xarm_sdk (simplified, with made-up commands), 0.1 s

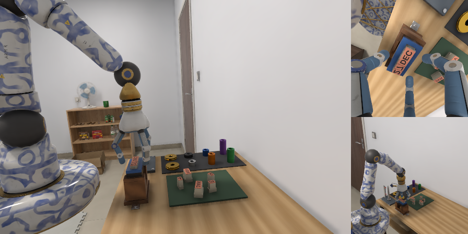R 379 -23 121, 4 0 -100, 100 -6 4, 66, tips 0 -52 147, 31 18 146, -31 18 146. Base. Camera 413 -584 340, 15 97 -18, 99 -16 -6
arm.set_servo_cartesian([378.6, -23.2, 121.0, 177.5, 0.1, 86.8])
arm.set_gripper_position(397)
arm.move_thumb(0.0, -51.9, 146.6)
arm.move_index(31.2, 18.2, 146.4)
arm.move_middle(-30.8, 17.8, 146.5)
base.move(0.0, 0.0, 0.0)

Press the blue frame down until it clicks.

arm.set_servo_cartesian([378.8, -23.3, 131.4, 177.4, 0.1, 86.8])
arm.set_gripper_position(603)
arm.move_thumb(0.0, -67.4, 146.6)
arm.move_index(47.9, 27.6, 146.3)
arm.move_middle(-47.6, 27.7, 146.4)
base.move(-0.1, 0.0, 0.0)
